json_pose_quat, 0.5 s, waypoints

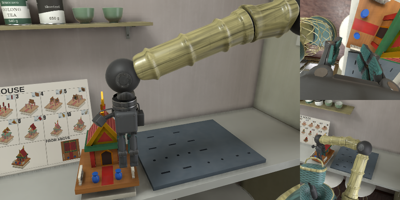R 521 221 161, 0 1 -100, 100 -7 0, 53. Camera -17 289 535, 90 -23 -36, -25 -97 -2
{"arm": {"position": [0.521, 0.221, 0.161], "rotation": [0.002, -0.732, -0.682, -0.001], "gripper": 0.053}}

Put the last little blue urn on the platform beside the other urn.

{"arm": {"position": [0.500, 0.183, 0.184], "rotation": [0.004, -0.732, -0.681, 0.003], "gripper": 0.055}}
